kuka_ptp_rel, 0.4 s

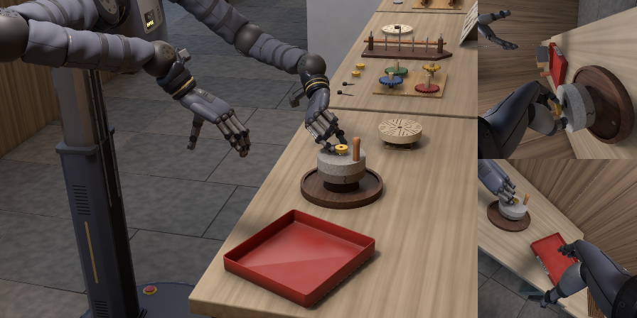R joints 25 100 -47 144 41 -51 69, 370 -327 221, 0 0 -100, 100 0 0, 96, tips 15 -12 123, 21 106 124, 4 106 125, -13 107 122, -28 104 102. L joints 41 19 -58 83 72 -39 -96, 587 -57 114, 70 -31 -65, 40 92 -1, 19, tips 17 -25 124, 16 -75 126, 7 -44 74, -10 -41 66, -22 -39 60. Torso joints 831. Camera 788 -1635 859, -25 86 -44, 97 25 -6

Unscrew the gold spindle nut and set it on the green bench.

R: PTP_REL {A1 0.12, A2 0.61, A3 -0.28, A4 0.85, A5 -0.63, A6 -0.01, A7 0.86}
L: PTP_REL {A1 1.65, A2 -5.86, A3 -1.46, A4 -4.43, A5 -3.72, A6 0.95, A7 2.73}
L: GRIP(17.0)
L: SET_index({index_x -0.3, index_y 3.9, index_z -0.4})
